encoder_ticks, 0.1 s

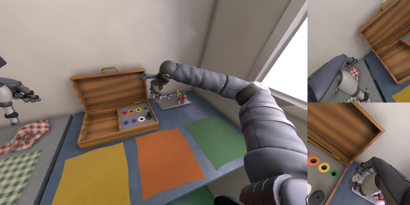R joints 95 49 -84 101 65 -76 55, 612 -214 137, 3 0 -100, 100 -1 3, 15, tips 15 31 124, 24 62 126, 7 61 124, -10 42 56, -22 42 51. L joints 127 62 -99 109 87 -81 47, 520 279 255, 0 0 -100, -100 0 0, 96, tips 15 12 123, 21 -106 124, 4 -106 125, -13 -107 122, -28 -104 102. Torso joints 552. Base. Head -20 37. Camera 132 -30 477, 75 -27 -61, -34 -94 0
3134,2601,1095,3195,2782,1179,2671,15,15,31,124,24,62,126,7,61,124,-10,42,56,-22,42,51,3498,2751,917,3290,3040,1121,2588,96,15,12,123,21,-106,124,4,-106,125,-13,-107,122,-28,-104,102,552,0,0,2048,1820,2472

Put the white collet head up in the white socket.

3140,2577,1088,3252,2767,1146,2747,1,17,42,121,23,55,124,6,57,123,-10,41,57,-22,42,51,3496,2753,916,3293,3038,1124,2589,96,15,12,123,21,-106,124,4,-106,125,-13,-107,122,-28,-104,102,554,0,0,2048,1820,2472
